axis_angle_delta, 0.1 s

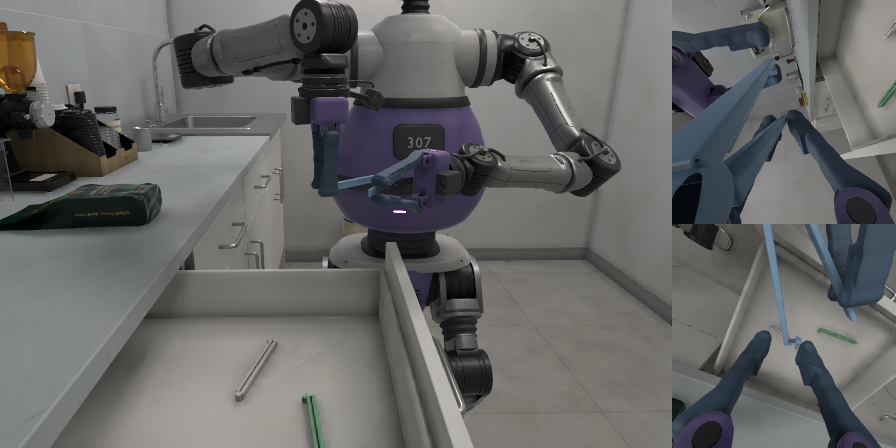R 569 -208 267, 0 0 -100, 97 24 0, 30. L 589 -126 260, 64 -77 0, 0 0 -100, 9. Camera 1266 -204 431, -95 1 -31, 2 100 0

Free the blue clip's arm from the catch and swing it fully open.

right position: -0.2 0.3 0.0; rotation: 0.00 0.00 1.00 2.5
left position: 0.0 0.0 0.0; gripper: 0.0
